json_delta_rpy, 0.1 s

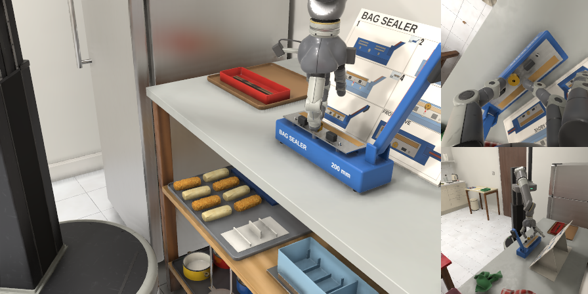R 745 -174 108, 0 0 -100, 23 97 0, 33, tips 0 -30 176, 30 121 160, 0 27 178, -30 124 157. Base. Camera 666 -1195 547, -11 88 -46, 99 12 -1

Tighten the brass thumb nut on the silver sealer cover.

{"arm": {"position": {"x": -0.3, "y": -0.1, "z": -2.8}, "rotation": {"roll": 0.0, "pitch": 0.0, "yaw": 5.6}}}
